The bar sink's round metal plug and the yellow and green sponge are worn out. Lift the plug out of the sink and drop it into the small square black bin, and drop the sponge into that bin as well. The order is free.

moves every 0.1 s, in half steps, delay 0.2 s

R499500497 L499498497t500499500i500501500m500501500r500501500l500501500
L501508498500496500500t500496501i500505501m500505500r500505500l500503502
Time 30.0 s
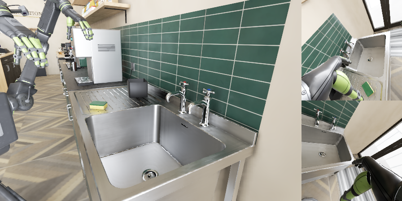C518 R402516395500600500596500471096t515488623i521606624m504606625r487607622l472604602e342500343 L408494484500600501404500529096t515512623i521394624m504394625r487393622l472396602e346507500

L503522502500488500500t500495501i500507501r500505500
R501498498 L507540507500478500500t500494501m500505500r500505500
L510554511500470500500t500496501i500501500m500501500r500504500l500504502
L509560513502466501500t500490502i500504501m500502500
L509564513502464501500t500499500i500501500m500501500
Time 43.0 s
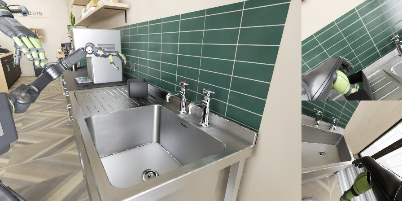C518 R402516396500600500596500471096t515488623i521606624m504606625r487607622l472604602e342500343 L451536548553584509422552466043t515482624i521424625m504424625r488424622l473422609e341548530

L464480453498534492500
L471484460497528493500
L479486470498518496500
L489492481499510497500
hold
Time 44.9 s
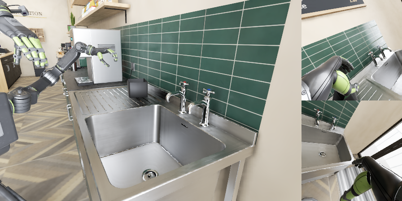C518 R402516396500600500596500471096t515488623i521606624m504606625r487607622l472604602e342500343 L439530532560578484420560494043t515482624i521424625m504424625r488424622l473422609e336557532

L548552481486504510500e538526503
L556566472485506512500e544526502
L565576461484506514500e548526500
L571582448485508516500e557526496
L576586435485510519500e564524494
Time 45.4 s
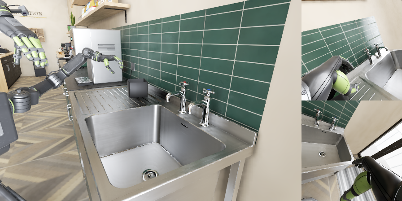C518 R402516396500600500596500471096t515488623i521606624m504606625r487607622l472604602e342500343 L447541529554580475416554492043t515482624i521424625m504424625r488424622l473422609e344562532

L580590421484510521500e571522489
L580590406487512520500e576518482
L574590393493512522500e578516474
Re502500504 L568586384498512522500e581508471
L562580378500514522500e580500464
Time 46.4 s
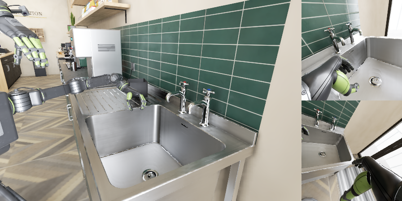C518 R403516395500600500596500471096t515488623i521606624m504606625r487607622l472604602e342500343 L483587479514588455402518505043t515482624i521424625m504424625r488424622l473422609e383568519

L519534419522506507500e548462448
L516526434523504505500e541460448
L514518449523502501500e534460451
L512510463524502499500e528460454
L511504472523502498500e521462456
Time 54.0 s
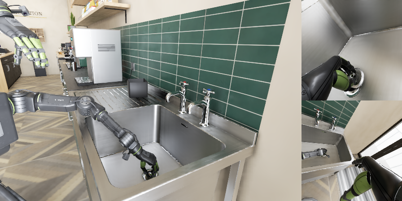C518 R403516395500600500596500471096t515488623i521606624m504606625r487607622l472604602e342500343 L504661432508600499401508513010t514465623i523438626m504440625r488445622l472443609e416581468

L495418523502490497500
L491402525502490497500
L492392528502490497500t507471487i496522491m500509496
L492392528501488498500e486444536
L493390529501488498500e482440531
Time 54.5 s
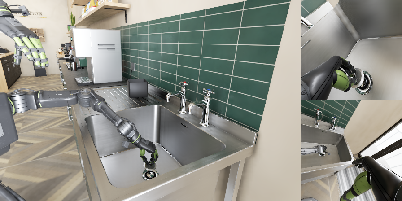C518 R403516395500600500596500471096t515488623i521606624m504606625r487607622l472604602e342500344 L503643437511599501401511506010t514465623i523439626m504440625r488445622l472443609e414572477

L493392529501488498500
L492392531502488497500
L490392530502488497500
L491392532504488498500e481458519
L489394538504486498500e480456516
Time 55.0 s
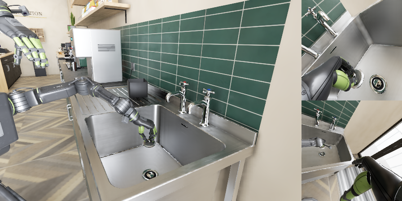C518 R403516395500600500596500471096t515488623i521606624m504606625r487607622l472604602e342500343 L501614446514599503401514495011t516465624i520438626m503442624r488445622l472443609e409557486

L489396543502486497500e476458518
L486402548502486497500t504472487e475464520
L483406556502484497500
L482408562502484497500
L480414568502484497500
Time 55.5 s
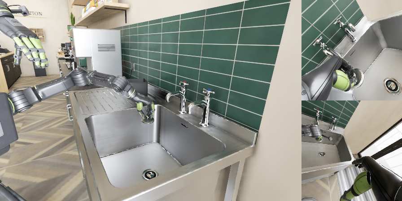C518 R403516395500600500596500471096t515488623i521606624m504606625r487607622l472604602e342500343 L498587458516598507403517483011t516465624i520437626m503442624r488445622l472443609e403546492

L478418571503484495500
L476424577503482495500e469480525
L476432582505482496500t503472488i500524490e471482522
L474440588505482496500e472488525
L472446591503482495500
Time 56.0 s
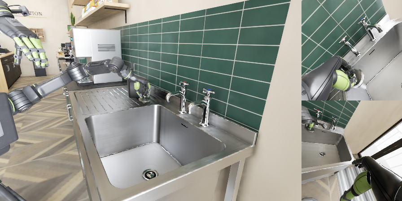C518 R403516395500600500596500471096t515488623i521606624m504606625r487607622l472604602e342500343 L493566478518598511408521468011t516465624i520437626m503442624r488445622l472443609e396541499

L470452595503480495500
L469458596503480495500t506474489
L469464596503482495500t508477490r500501499
L469468599503482495500t508478491
L468472601502482497500t509478491m501507497e475504524
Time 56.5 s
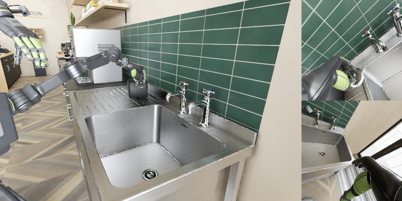C518 R403516395500600500596500471096t515488623i521606624m504606625r487607622l472604602e342500343 L486554504520597517416526453007t512463623i527440626m503442624r488445622l472443609e388540506

L468474601502482497500t509479491m501506497r500500501e477504521
L469476599505482496500e479506518
L468478601505482496500e483508515
L468474601503482495500e490510512
L468476601503482495500t510478491i493523490e495510508
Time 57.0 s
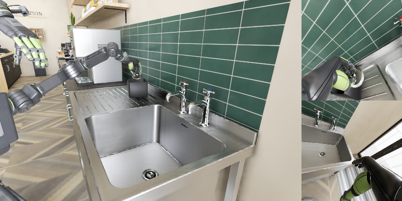C518 R403516395500600500596500471096t515488623i521606624m504606625r487607622l472604602e342500343 L478548532520595522426530440007t513463623i527440626m504442624r488446622l472443609e382541513

L471482600503482495500
L474490600503482495500t509477490i496521491
L483512589505486496500t505475489i502519493m501503498r499496501
L493534574504490498500
L504556557502492497500t501476490i500519493r500499500
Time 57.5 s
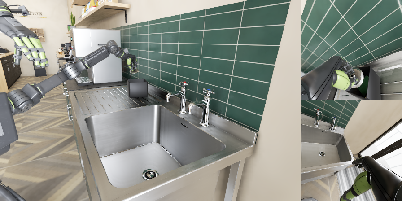C518 R403516395500600500596500471096t515488623i521606624m504606625r487607622l472604602e342500343 L471544561520594527438534429008t519465624i519439626m504445624r488448621l472443609e381543514

L513570542i499520492
L518578531501498498500t501479492i499519493
L518574521t501480492i499518493
L515560514t501477490i499520492
L509542508t501481493i500516494
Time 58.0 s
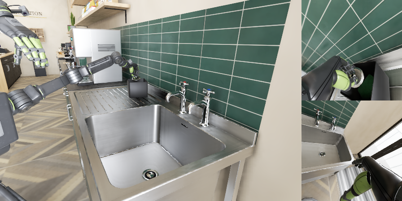C518 R403516396500600500596500471096t515488623i521606624m504606625r487607622l472604602e342500343 L474562574520594529442535427009t518465624i521439626m504443624r488445622l472443609e382550516

L503520502t500494498i500505498m500501499
Lt500501500i500499500m500499500r500499500l500499500
Lt501503500i499497500m500497500r500496500l500496500
Lt501505500i500495500m500495500r500494500l500494500
Lt499513500i500487500m500487500r500487500l500487500
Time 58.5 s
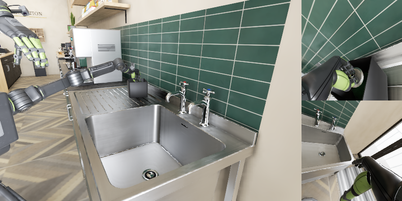C518 R403516395500600500596500471096t515488623i521606624m504606625r487607622l472604602e342500343 L476570576520593529442536427012t517466624i521438625m504441624r488445622l472443609e384554516

Lt498512500i500487500m501487500l500490500
Lt498507501i500494500m500492501r500490500l500490500
Li500501500m500498501r500494500
Lt499500500
Lm500501500
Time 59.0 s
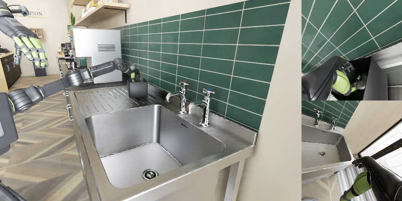C518 R403516395500600500596500471096t515488623i521606624m504606625r487607622l472604602e342500343 L476570576520593529442536427038t516479624i521425626m504427625r488429622l472427609e383554516

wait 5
L500498496
hold
hold
L497496498
hold
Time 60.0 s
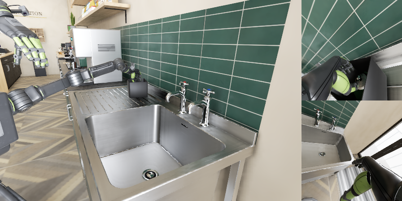C518 R403516395500600500596500471096t515488623i521606624m504606625r487607622l472604602e342500343 L477570576520593529442536427037t515479624i521428626m504428625r488427622l472426609e384554516

L493486496t500502500i500498500m500498500r500498500l500497500
L489468491e496484500
L484446485t500511500i500489500m500488500r500489500l500488500
L476426478
L468418472t500509500i500491500m500491500r500491500l501492500
L460416467t500516500i500484500m500485500r500485500l501490497
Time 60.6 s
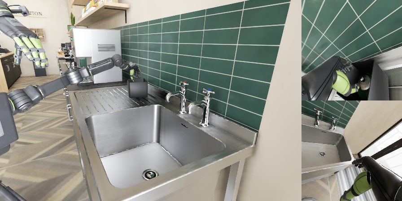C518 R403516395500600500596500471096t515488623i521606624m504606625r487607622l472604602e342500343 L474562574520593529442536427051t515486624i521420626m504420626r488420622l472416610e382551516

L452422460t500521499i500478499m500479500r500477500l501487495
L447432454t500518498m500482499l500489495
L444440450m500491499r500491499
L443450449l499494497
L451464454
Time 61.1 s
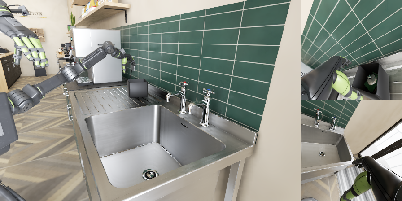C518 R403516395500600500596500471096t515488623i521606624m504606625r487607622l472604602e342500343 L463542564521593530442536427096t515510623i521395624m504395625r487394622l473400605e376547519

L465476466
L480486480e503506502
hold
L499500497
hold
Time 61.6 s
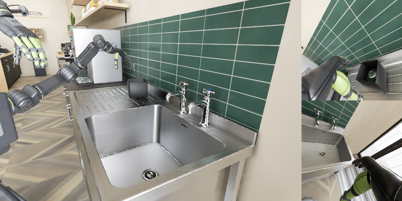C518 R402516395500600500596500471096t515488623i521606624m504606625r487607622l472604602e342500343 L453535556521593530442536427096t515512623i521395624m504394625r487393622l472396602e372549522

hold
hold
hold
hold
hold
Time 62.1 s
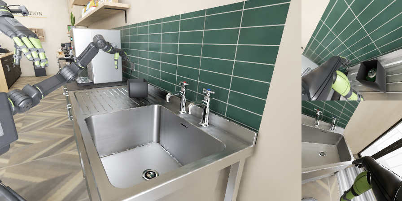C518 R403516395500600500596500471096t515488623i521606624m504606625r487607622l472604602e342500343 L453535556520593529442536427096t515512623i521395624m504394625r487393622l472395602e372549522

hold
hold
hold
hold
hold
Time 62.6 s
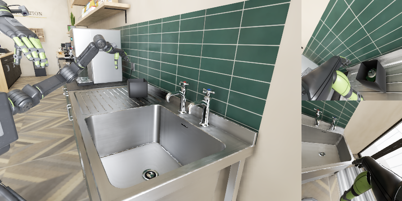C518 R403516395500600500596500471096t515488623i521606624m504606625r487607622l472604602e342500343 L453535556520593529442536427096t515512623i521395624m504394625r487393622l472395602e372549522

done
